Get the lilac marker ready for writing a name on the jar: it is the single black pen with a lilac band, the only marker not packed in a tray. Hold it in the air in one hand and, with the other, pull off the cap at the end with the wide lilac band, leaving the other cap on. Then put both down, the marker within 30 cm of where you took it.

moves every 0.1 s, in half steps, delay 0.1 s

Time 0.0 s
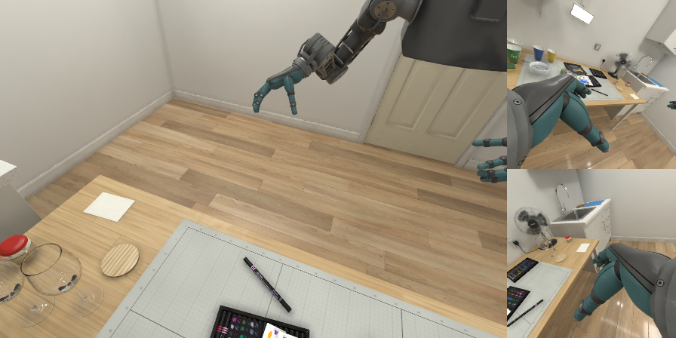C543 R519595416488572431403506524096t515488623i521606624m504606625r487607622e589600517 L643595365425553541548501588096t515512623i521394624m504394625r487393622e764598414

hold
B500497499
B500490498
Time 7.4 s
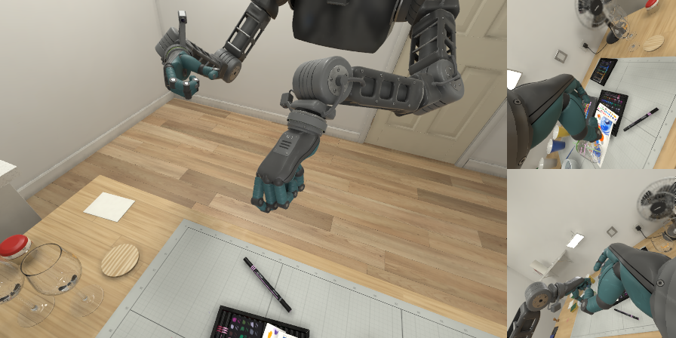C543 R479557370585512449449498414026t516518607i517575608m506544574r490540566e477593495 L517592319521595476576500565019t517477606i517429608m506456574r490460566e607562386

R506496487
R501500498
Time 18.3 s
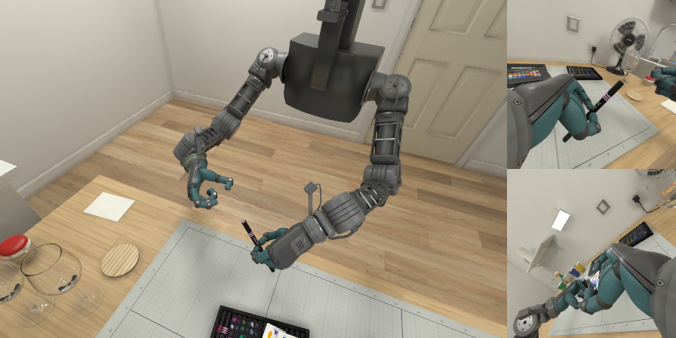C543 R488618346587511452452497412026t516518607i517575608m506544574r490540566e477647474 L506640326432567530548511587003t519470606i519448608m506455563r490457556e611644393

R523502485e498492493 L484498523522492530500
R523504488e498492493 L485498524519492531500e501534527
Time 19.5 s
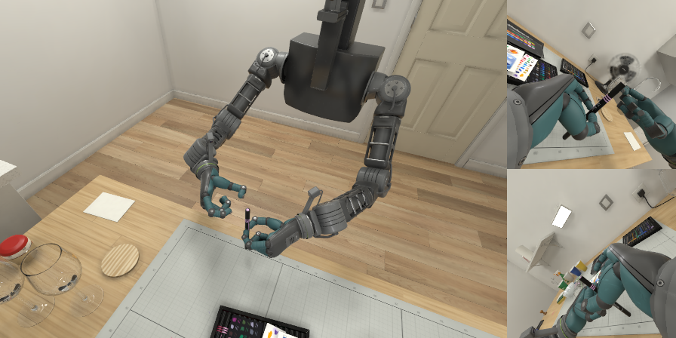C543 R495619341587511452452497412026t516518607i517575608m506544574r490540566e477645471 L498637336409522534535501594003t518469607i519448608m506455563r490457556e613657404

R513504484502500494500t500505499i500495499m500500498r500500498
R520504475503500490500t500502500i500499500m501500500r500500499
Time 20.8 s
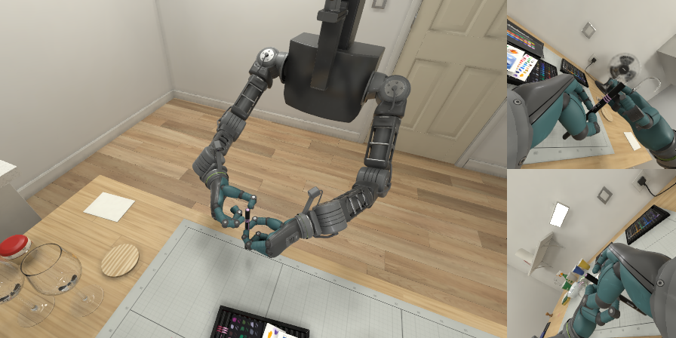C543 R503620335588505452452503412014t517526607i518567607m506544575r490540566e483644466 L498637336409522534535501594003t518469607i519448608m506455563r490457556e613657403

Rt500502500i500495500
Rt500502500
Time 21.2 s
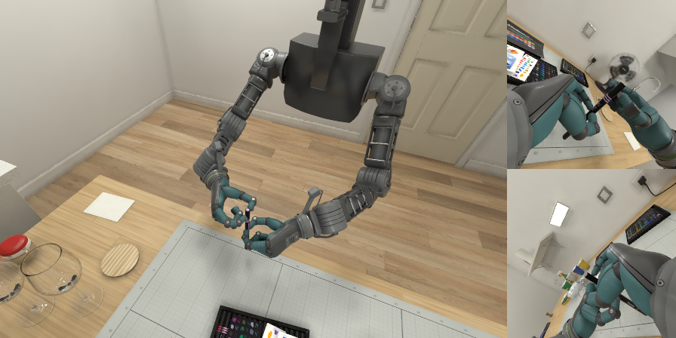C543 R503620335588505452452503412008t517529606i518562608m506544574r490540566e483644466 L498637336409522534535501594003t518469607i519448608m506455563r490457556e613657403

Rt500504500i501495500
Rt500504500i501495500
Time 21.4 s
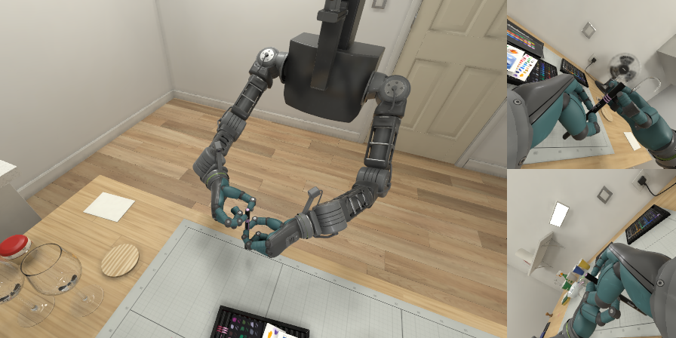C543 R503620335588505452452503412005t517531607i518559608m506544574r490540566e483644466 L498637336409522534535501594003t517469607i519448608m506455563r490457556e613657403

Rt500504500i501495500
Rt500500499i500499499
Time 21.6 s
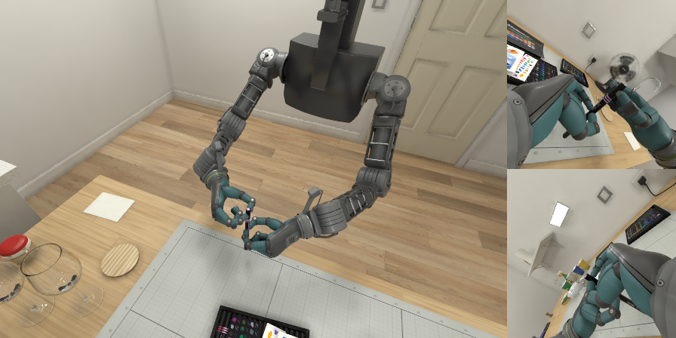C543 R503620335588505452452503412002t517533607i519557608m506544574r490540566e483644466 L498637336409522534535501594003t517469607i519448608m506455563r490457556e613657403

Rt501503497i501497497m500500498r500500499
Rt501506496i501494495m500500497r500500497 Li501506496
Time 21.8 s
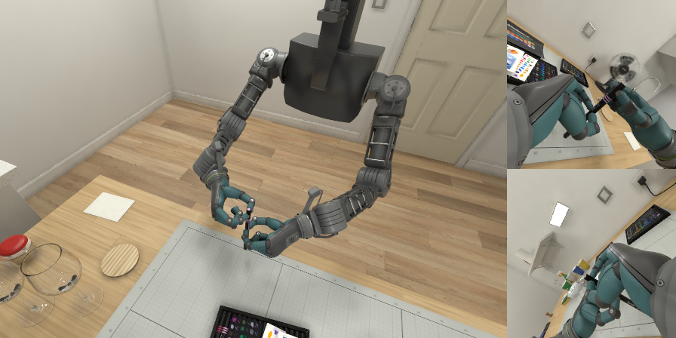C543 R503620335588505452452503412002t517533607i519556609m506544574r490540566e483644466 L498637336409522534535501594003t517469607i519448608m506455563r490457556e613657403

Rt501507496m500500497
Rt501508496i501491495m500500497r500500497 Lt500497498i502507495m500500501
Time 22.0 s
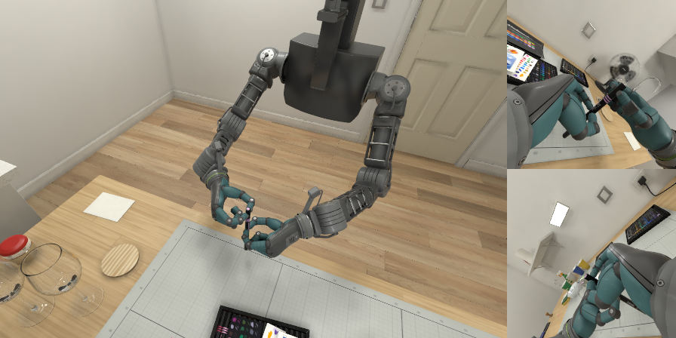C543 R503620335588505452452503412001t518534606i519556607m506544573r490540565e483644466 L498637336409522534535501594003t517469607i519448608m506455563r490457556e613657403

Rt502516491i503484490m500500497r500500497 Lt500493496i502510492r500500501
Rt503523485i505478483m500500497 Lt500490495i502513491
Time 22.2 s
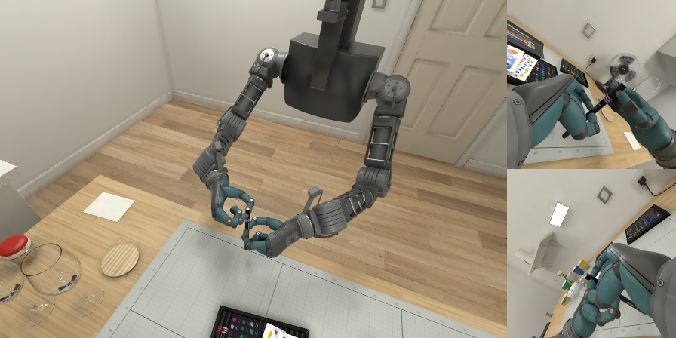C543 R503620335588505452452503412000t518535605i519556607m506544571r490540563e483644466 L498637336409522534535501594003t517469607i519448608m506455563r490457556e613657403

Rm500500497r500500497
R500498500t503524485i505476482m500500497r500500497 Lt500490494i501515490m500500499r500500499
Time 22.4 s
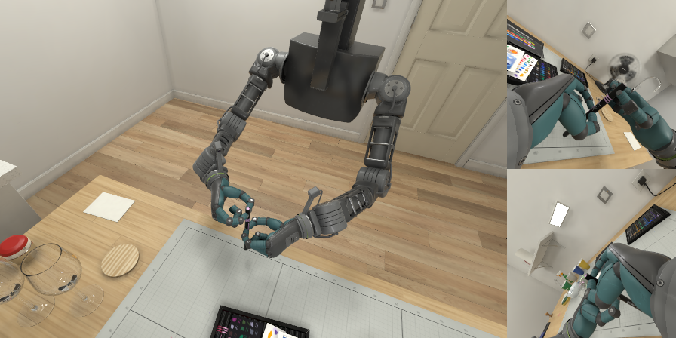C543 R503620335588505452452503412000t518535605i519555607m506544569r490540561e483644466 L498637336409522534535501594001t518468607i521447608m506455563r490457556e613657403

R500496500m500500497 L500502500i502516489
R500494500i506476481m500500497r500501498
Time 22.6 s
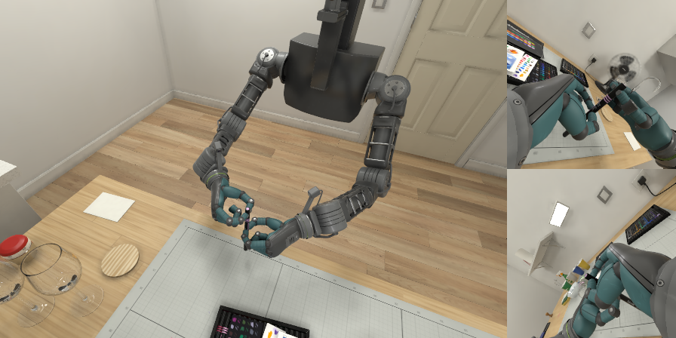C543 R503620335588505452452503412000t518536605i519555608m506544567r490540559e483644466 L498637336409522534535501594001t517467607i520447608m506455563r490457557e613657403

R500492500t504524484m500500497r500501498
R500492500 L500504500t501487492i504518486
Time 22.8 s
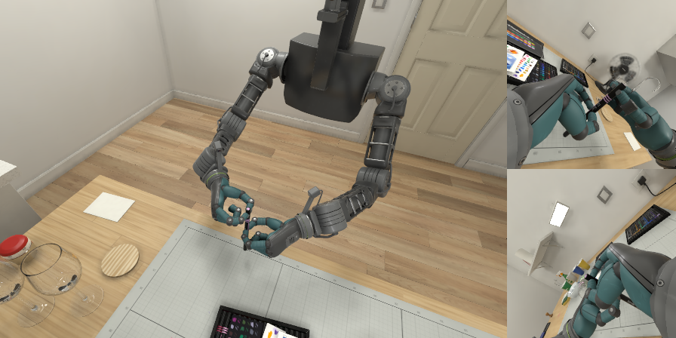C543 R503620335588505452452503412000t517536605i519555608m506544566r490541558e483644466 L498637336408522534535502594001t518467607i519447609m506455563r490457556e613657404

R500490500 Lt501485490i504520483
R500488500i506476480m500501499r500501499 L500508500t501482488i505522481
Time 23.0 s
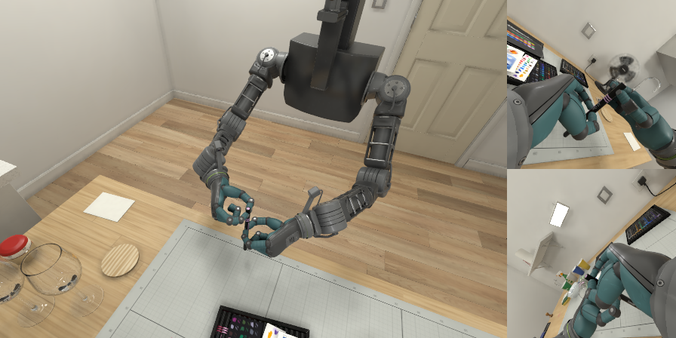C543 R503619335588505452452503412000t517536605i519555608m506544564r490541557e483644466 L498637336408522534535502594001t518467607i519447609m506455563r490457556e613657404

R500486500 Lt502480487i506524479
R500486500 Lt501478485i506525476
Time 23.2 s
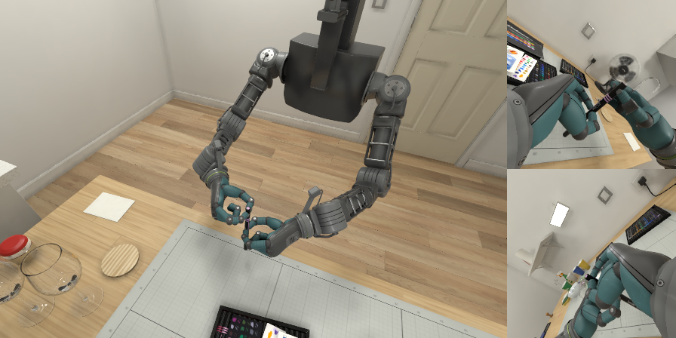C543 R503619335588505452452503412000t517536606i519555608m506544563r490542556e483644466 L498637336408522534535502594001t518467607i519447609m506455563r490457556e613657404

R500484500 L500512500t501477484i506526474
R500496500 L500502500t501480487i506525477r500499500
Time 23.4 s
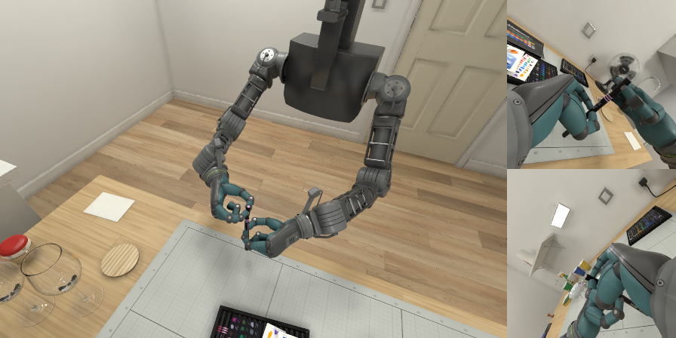C543 R503617335588505452452502412000t517536606i519555608m506545563r490542556e483643465 L499638336409522534535501594001t519467607i519447609m506455563r490457556e613657404

R500492500 L500502500t500484490i505523480m500499499
R500490500 L500502500t499488493i504520484m500499498r499499499
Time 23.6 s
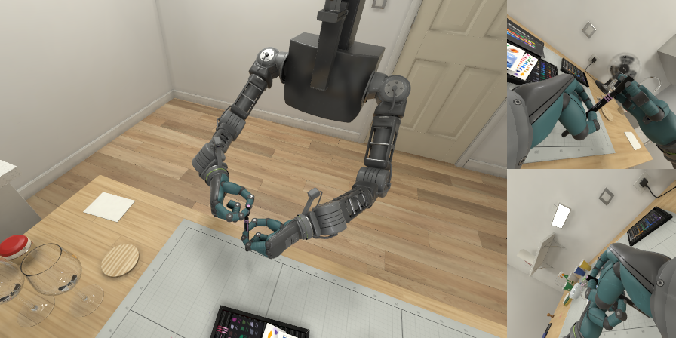C543 R503616335588505452452503412000t517536606i519555608m506545563r490542556e482643465 L498639336409522534535501594000t519466607i519447609m506455563r490457555e613657404

R500486500 L500504500t499492495i504517487m500499499
R500484500 L500504500
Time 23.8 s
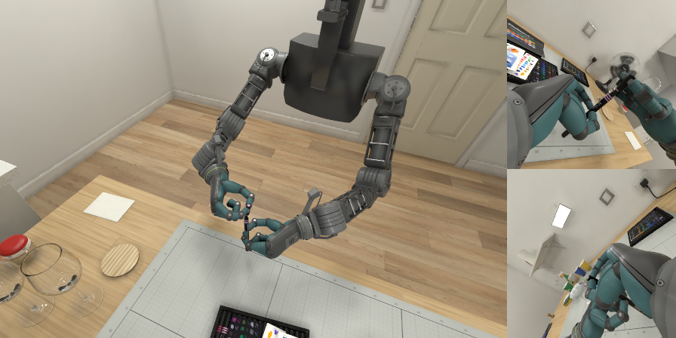C543 R503615335588505452452503412000t517536606i519555608m506545563r490542556e482642465 L499639336409522534535501594001t519466607i519447609m506455562r490456555e613657404

R500478497 L500506500m500500501
R500474497 L500506500
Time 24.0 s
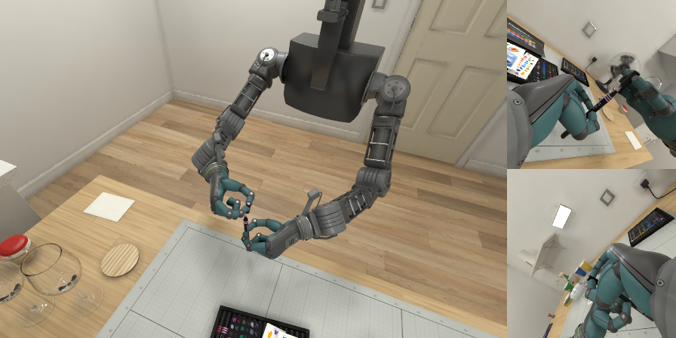C543 R503613335588505452452503412000t517536606i519555608m506545563r490542556e482642465 L499639336409522534535501594001t518467607i519447609m506454561r489456555e613657404

R501472498500498500500 L500506500
R500476500 L500506500t499491495r501500501
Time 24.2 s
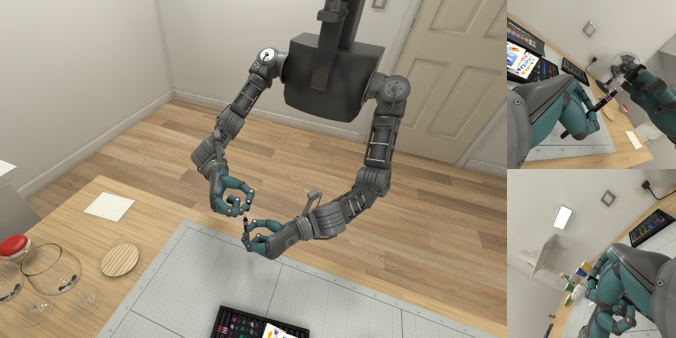C543 R503610334588505452452503412000t517536606i519555608m506545563r490542556e481640464 L499640336409522534535501594001t518467607i519447609m506454562r489456555e613657404

R498478499
R498482499 L500504500
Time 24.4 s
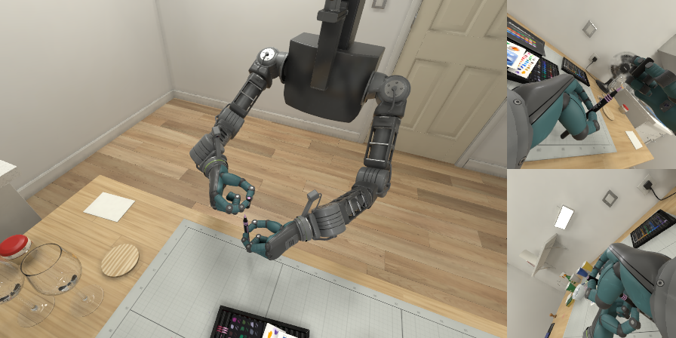C543 R503608334588505453453503412000t517536606i519555608m506545563r490542556e481639463 L499641336409522534535501594001t518467607i519447609m506454562r489456555e613658404

R500490500 L500502500
hold
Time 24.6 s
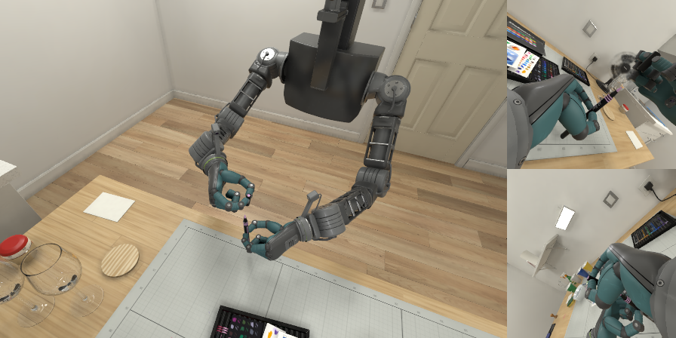C543 R503606334588505453453503412000t517536606i519555608m506545563r490542556e481638463 L499641336409522534535501594001t518467607i519447609m506454562r490456555e613658404

hold
R500500500
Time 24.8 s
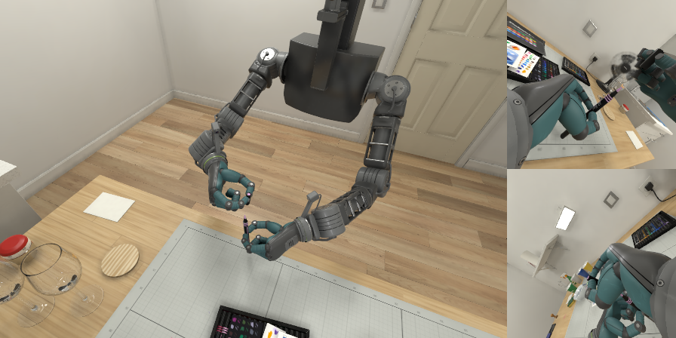C543 R503605334588505453453503412000t517536606i519555608m506545563r490542556e480638463 L499641336409522534535501594001t518467607i519447609m506454562r490456556e613658405

R497500500t505522486i506477480r499501500 Lt498493496i504515488
R484500507t504518489i505480484 L504498495495502493500t498495497i503513490
R465500515502500501500t503514493i504484488 L510498490491504485500t498497498i503512491
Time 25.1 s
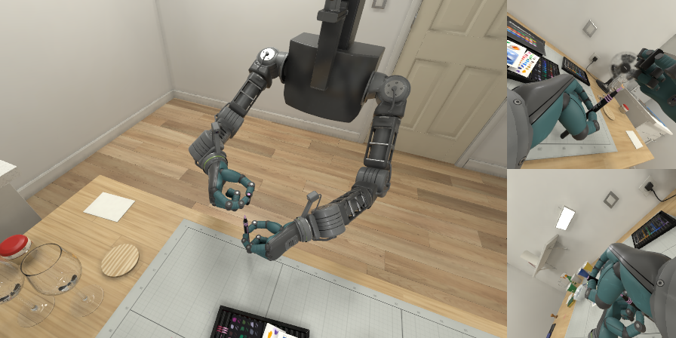C543 R503605334588505453453503412000t517536606i519555608m506545563r490542556e480638463 L499641336409522534535501594001t518467607i519447609m506454562r490456556e613658405

R448498523505502507500t503512495i503486490 L515498484485506477500t498498498i502511492
R439498525509502515500t502510496i503487491 L518498481483508471500t498499498i502510493
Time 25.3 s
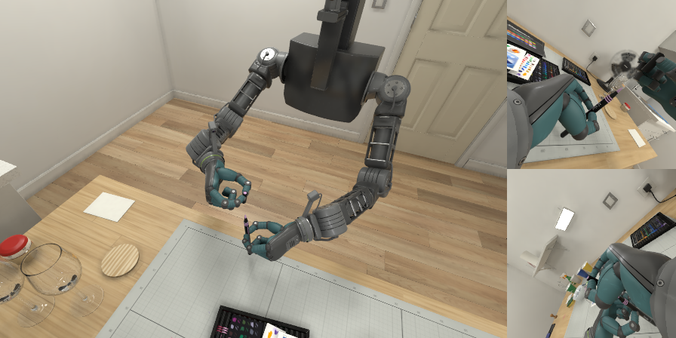C543 R500605336588506453453503412000t518535606i519555608m506545563r489543556e479638464 L500641336410527535537502593001t518467607i519447609m506454562r490456556e614656403

R440504526514504521500t502509496i503489492 L520496478480508468500t499499498i502509494
R446514523515504525500t501509496 L520498478478508467500
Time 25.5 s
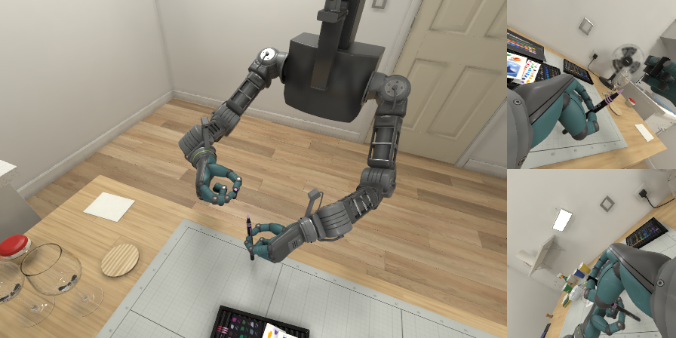C543 R493605339587511452451503413000t518535606i519555608m506545563r489543556e475637466 L502642334414538535539505592002t517468607i520447609m506454562r490456556e615653399

R456528519517504527500t501508497i502490493e461476523 L522500479478510467500m500501501r500501500
R465540515519504528500i502491493 L522500479481510466500i499507495r500501501
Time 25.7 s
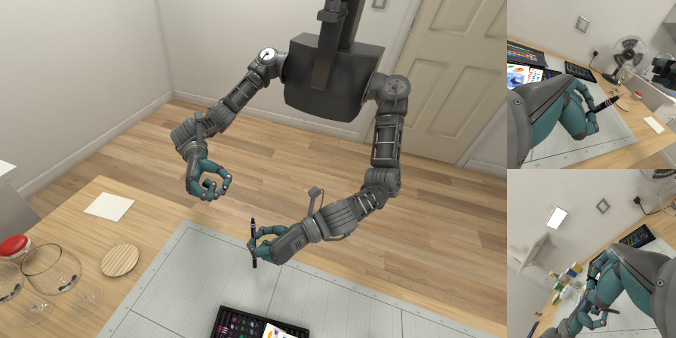C543 R487607341585521451450504414000t518535606i519555608m506545563r489543556e471634468 L504642331420550534543507590002t517468607i522448609m506454562r490456556e616649396

R473548511519506528500 L521502481481508466500t501499499
R478554508519504528500t501508497 L519504479478508467500m500500501
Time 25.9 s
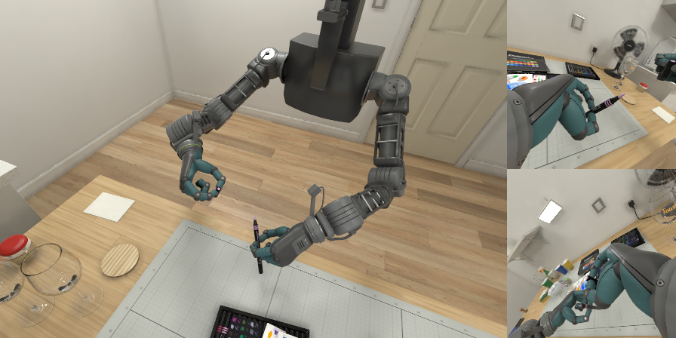C543 R483611343581532452448505415000t518534607i521554608m506545563r489543556e468632470 L507642329428562532547508588001t516468607i522448609m506455563r490457556e617645393

R485556506519504528500t501507497i501491494 L518506481478508467500r500500501
R489556504517504527500 L517510483478510467500m500500501
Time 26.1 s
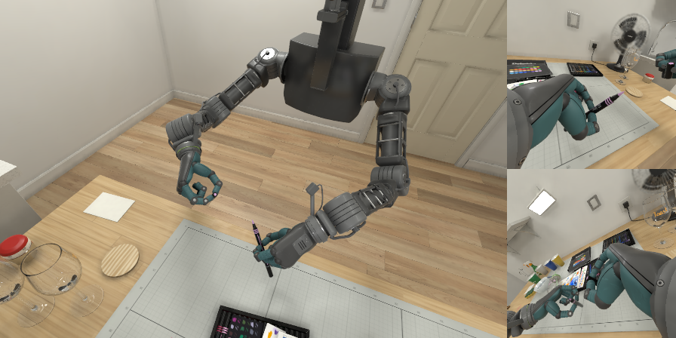C543 R481617344577543453446505416001t518534607i519555608m506545563r489543556e466631472 L509643327437572529550509586002t517469607i521448609m506455563r490457556e617642390

R493558502517506527500 L515512484480510468500m500500501
R493558502519506528500 L515516484480508468500
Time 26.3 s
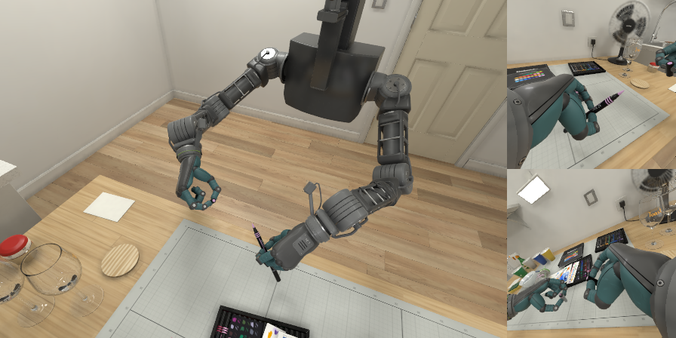C543 R479623344571553455444505417001t518534607i520555608m506545563r489543556e465630472 L511644325447581525554510583002t517469607i520448609m506455564r490457557e617638388

R493558502519506528500 L514518486480508468500
R493558502517504527500 L512522489478508467500
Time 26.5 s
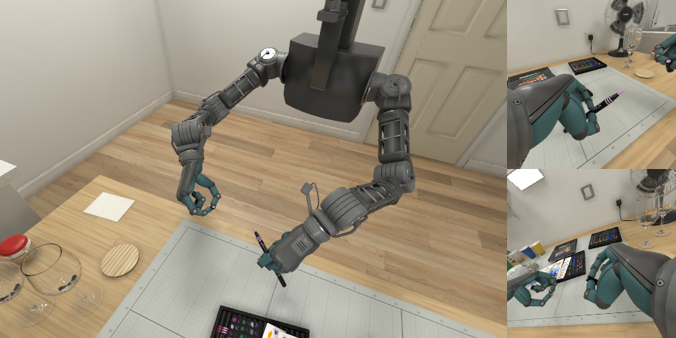C543 R478630345565563457441505419000t518534607i521555608m506545563r489543556e465630472 L513646323457588520558509581002t518469607i520448609m506455564r490457557e616635387

R494560501517504527500 L508524491478508467500
R497560500519504528500 L505526494478508467500
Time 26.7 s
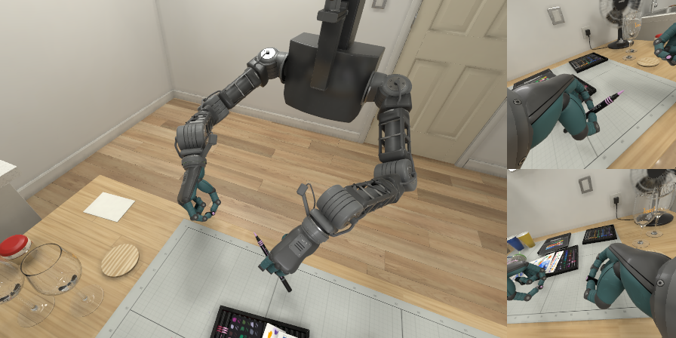C543 R477636345558571460440504420000t518534607i521555608m506545563r489543556e465629472 L515649321468594514561508579002t518469607i520448609m506455564r490457557e615633386

R497560500519506528500 L504530495481508466500
R498560499517506527500 L501530496480508468500
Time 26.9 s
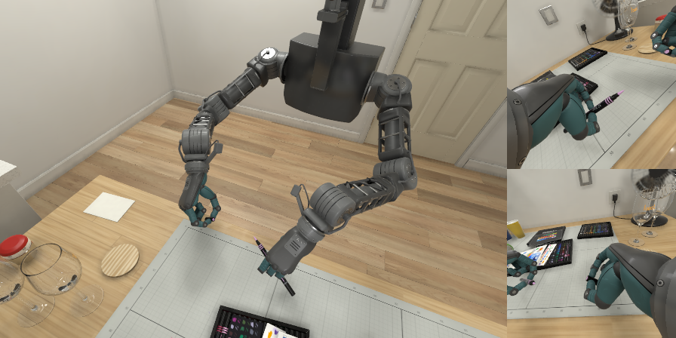C543 R476643345550579464438503422000t518534607i521555608m506545563r489543556e466629471 L516651320480598508565507576002t518469607i520448609m506455564r490457557e614631385

R500556500515504525500 L498530499481508469500
R500550500515504523500 L497528500481508472500
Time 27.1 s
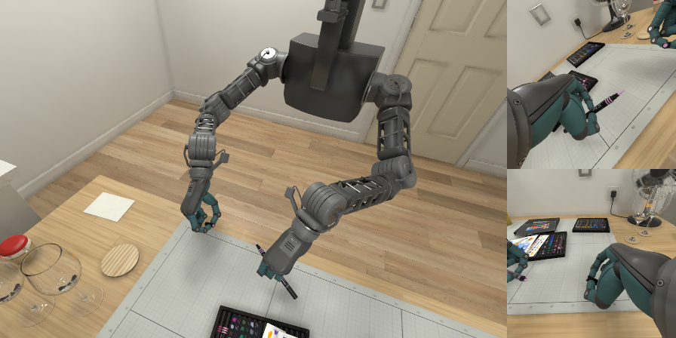C543 R475649345541585468436502423000t518534607i521555608m506545563r489543556e467629469 L517655319492600501567505574002t518469607i520448609m506455564r490457557e612630385

R500546500512504517500e509496489 L497524503485508477500
R503544497508502512500 L497522503488506480500
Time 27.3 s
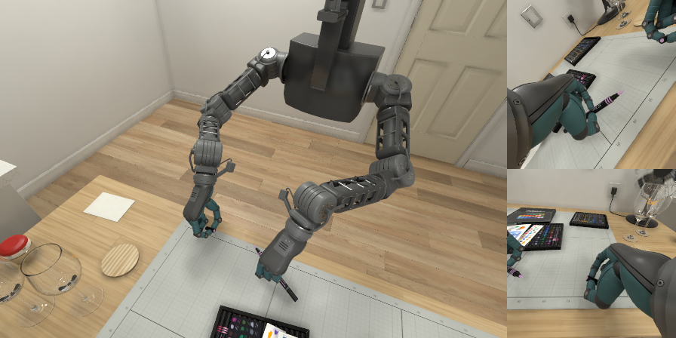C543 R475654346533590473435501424000t518534607i521555608m506545563r489543556e468629468 L517657319502600495570503571002t518469607i520448609m506455564r490457557e610629385

R501542498 L499528502493502487500
R503538500 L497534500495502493500
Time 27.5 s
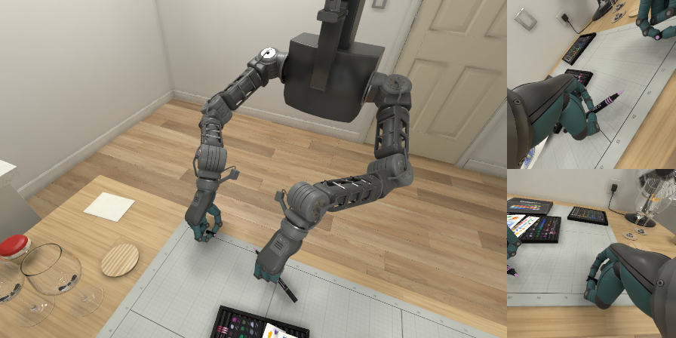C543 R475659345529592475434500425000t518534607i521555608m506545563r489543556e469628467 L517660319509599490572501570002t518469607i520448609m506455564r490457557e609628385

R499532502 L500534500
R500522500 L499526502
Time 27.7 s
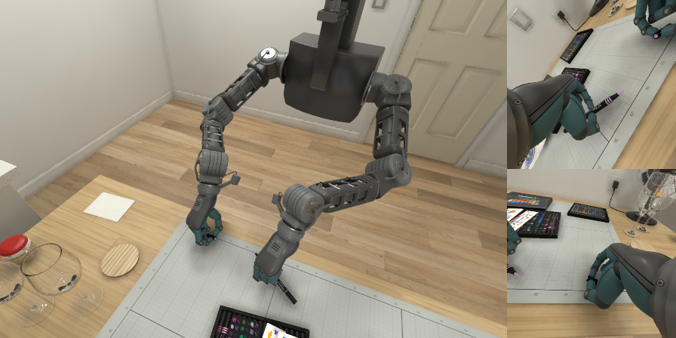C543 R475663345528593476434500425000t518534607i521555608m506545563r489543556e470630467 L517663319512599488572500569002t518469607i520448609m506455564r490457557e608629386

R500512500 L500514500
hold
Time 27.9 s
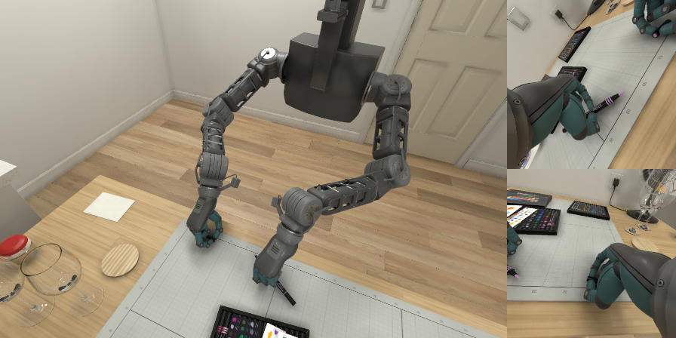C543 R475665345528593476434500425001t518534607i521555608m506545563r489543556e470631467 L517666319512598488572500569002t518469607i520448609m506455564r490457557e608630386

Rt503507497 Lm500500501r500501501
hold
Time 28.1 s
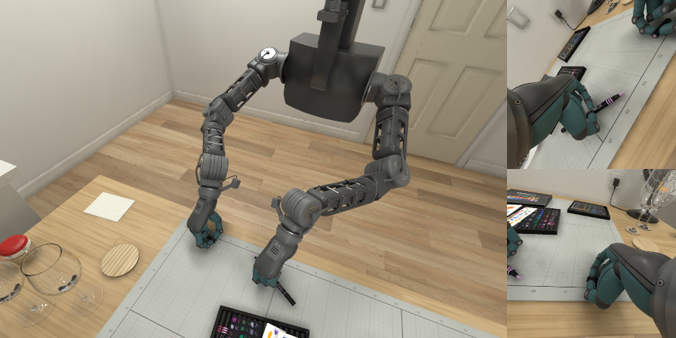C543 R475666345528593476434500425001t518534607i521555608m506545563r489543556e470631467 L517666319512599487572500569002t518469607i520448608m506455564r490457557e608631386

Rt502506498i500493495 Li500505497
Rt500502499i500498498 L500500500t500499500i500502499m500500499r500499500
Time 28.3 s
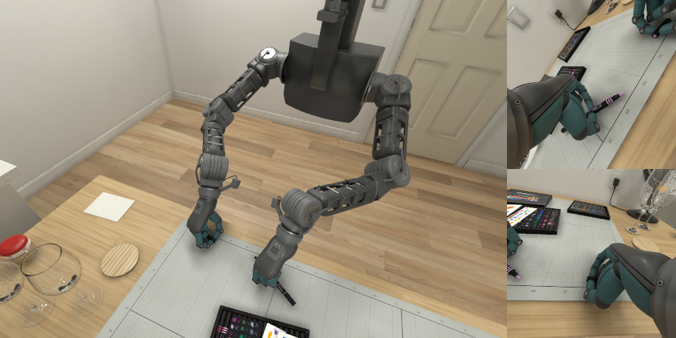C543 R475666345528593476434500425001t519534607i521555608m506545563r489543556e470631467 L517666319512599487572500569002t518469607i520448608m506455565r490458558e608631386

R502500501t499499500i500501500 L500498500t500501500i500499500m500500499r500499499
Rt499497500i500503500 Lt500504501i500497500
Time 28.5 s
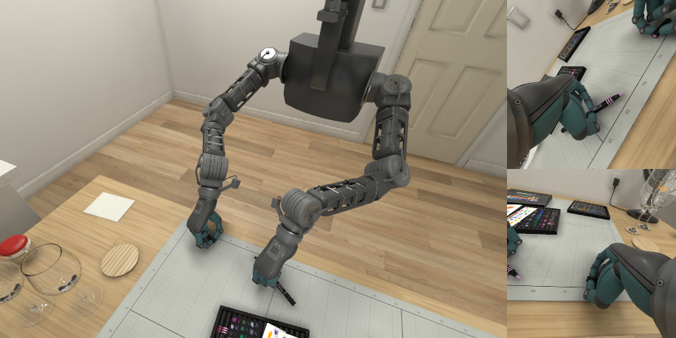C543 R475666345528593476434500425001t519534607i521555608m506545563r489543556e470631467 L517666319512599488572500569002t518469607i520447609m506455565r490458558e608631386

Rt499494501i500505500 Lt500506500i500495500
R500498500t498484500i498519499m500499505r500498504 L500498500t498515499i499478498m500501504r500502504
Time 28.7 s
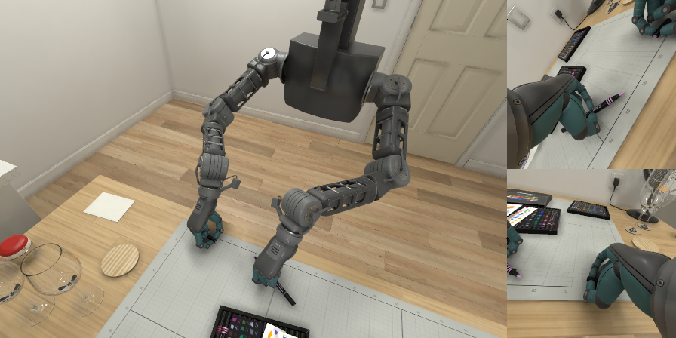C543 R475666345528593476434500425003t518533607i521556608m506545563r489543556e470631467 L517666319512599488572500569004t518470608i520446609m506455564r490457557e608630386

R500496500t498480507i496528508m500498507r500499505 L500496500t497518508i496470507m500501507r500502506
R500488500t498473512i496522508m500498508r501499505 L500486500t498517511i496476508m500501507r500502507
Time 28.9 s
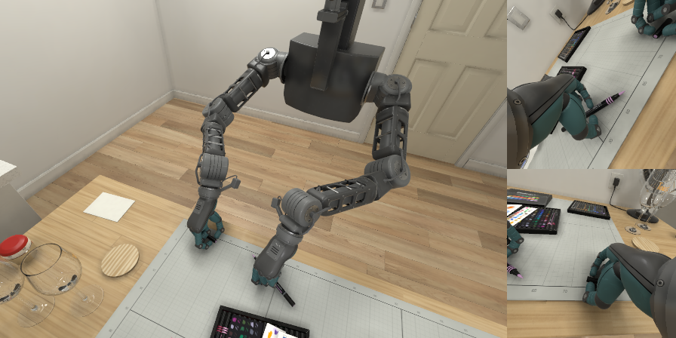C543 R475666345528593476434500425011t518527607i521562608m506544564r489543556e470631467 L517666319512599488572500569013t517476608i520440609m506455565r490458558e608630386

R500478500t496478511m500500506r501499506 L502476501t498507505i496488506m500500506r500501505
R500472503t496484506i497506503m500501504 L503466503t498504502i498496502
